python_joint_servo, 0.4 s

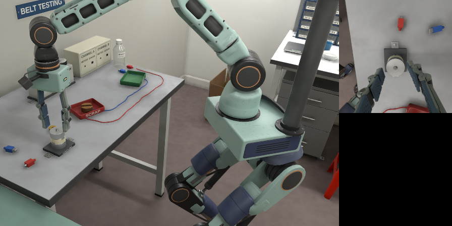R joints 21 42 23 77 -17 64 -56, 612 -69 95, 0 0 -100, 86 -51 0, 54. Torso joints 221. Base. Camera 576 816 659, -30 -80 -52, -95 31 6
arm.servo_j([0.365, 0.740, 0.398, 1.339, -0.289, 1.122, -0.976])
arm.gripper.move(0.054)
torso.move(0.221)
base.move(0.000, 0.000, 0.000)

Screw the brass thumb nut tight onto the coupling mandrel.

arm.servo_j([0.431, 0.755, 0.455, 1.272, -0.327, 1.189, -1.276])
arm.gripper.move(0.040)
